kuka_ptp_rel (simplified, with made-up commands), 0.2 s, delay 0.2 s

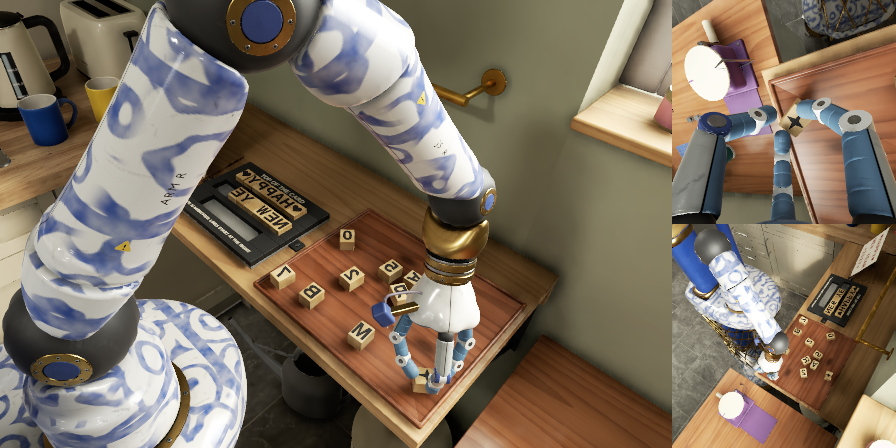R joints 35 26 12 115 -29 52 -44, 370 -228 56, -25 -21 -94, 71 62 -33, 25, tips 0 -17 145, 22 10 146, -20 9 146. Torso joints 584. Base. Camera 20 -359 605, 57 51 -65, 69 -72 4

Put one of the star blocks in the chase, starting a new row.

PTP_REL {A1 0.07, A2 -0.24, A3 0.02, A4 0.00, A5 0.11, A6 0.18, A7 -0.19}
GRIP(9.4)
